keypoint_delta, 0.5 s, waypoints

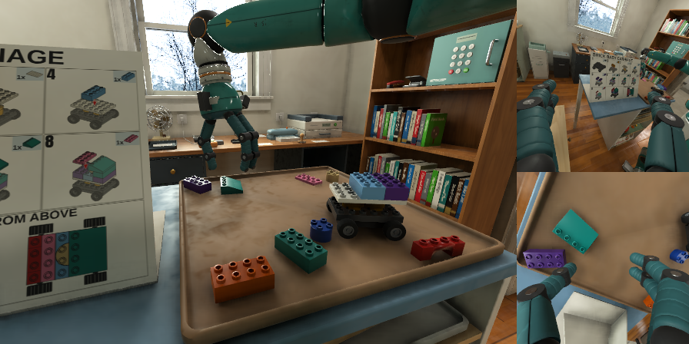R -59 117 449, 13 99 -10, 81 -17 -56, 77, tips 0 -47 145, 12 46 147, -12 47 147. L -543 -119 -197, 14 19 97, 97 -22 -10, 126, tips 0 75 145, 12 -74 147, -12 -74 147. Base. Head -45 17. Camera 1081, 0 29 96, 100 0 0

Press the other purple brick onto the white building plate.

R450513529511501500496495483t500500500i500500500m500500500 L500501500499500500499500500 B500500500
